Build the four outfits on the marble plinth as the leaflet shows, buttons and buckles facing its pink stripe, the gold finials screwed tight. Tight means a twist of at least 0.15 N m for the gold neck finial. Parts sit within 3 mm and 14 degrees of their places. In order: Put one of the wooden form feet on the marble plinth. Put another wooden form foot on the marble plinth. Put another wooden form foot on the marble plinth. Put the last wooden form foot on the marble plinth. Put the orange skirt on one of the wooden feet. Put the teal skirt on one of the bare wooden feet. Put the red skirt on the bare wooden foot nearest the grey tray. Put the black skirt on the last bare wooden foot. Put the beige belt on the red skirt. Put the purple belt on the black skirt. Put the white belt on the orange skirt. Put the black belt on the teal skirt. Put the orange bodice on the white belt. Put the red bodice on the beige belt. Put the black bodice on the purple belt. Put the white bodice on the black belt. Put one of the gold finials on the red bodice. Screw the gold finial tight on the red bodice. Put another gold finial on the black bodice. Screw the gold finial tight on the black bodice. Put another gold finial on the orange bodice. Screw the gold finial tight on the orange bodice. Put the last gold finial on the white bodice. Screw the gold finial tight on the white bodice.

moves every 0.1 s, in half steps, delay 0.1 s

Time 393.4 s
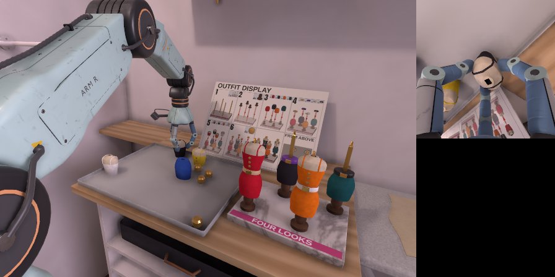C521 R479584452500600500535500594036t500474646i524514647m479511646e461492372

Rt500509497i488492495
Rm511496496
R500496500
R502478498
R506456494500498502500
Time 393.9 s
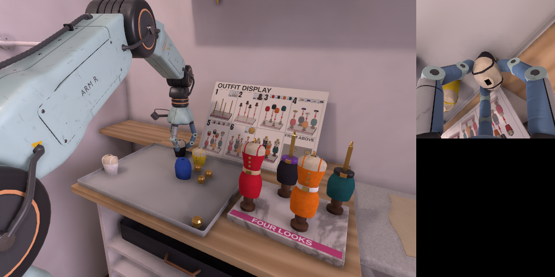C521 R479584452500600500535500594036t500474646i524514646m479511646e461492372

R523434481500490502500
R540422468500480500500
R554422457500464500500
R561432449498452500500t500510496i487490494m512496495
R567436446498442500500t500512496i485489493m514495494
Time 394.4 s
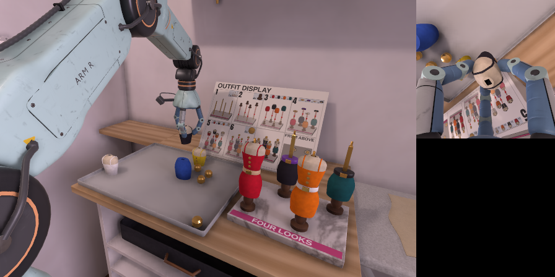C521 R486567446500600501520499598036t500474646i524514646m479511646e463482364

R569442444498438500500t500513495i483488492m515494493
R571446442498438500500
R573448440498436500500i483489492
R573454440498436500500m514494494
R575454440498436500500
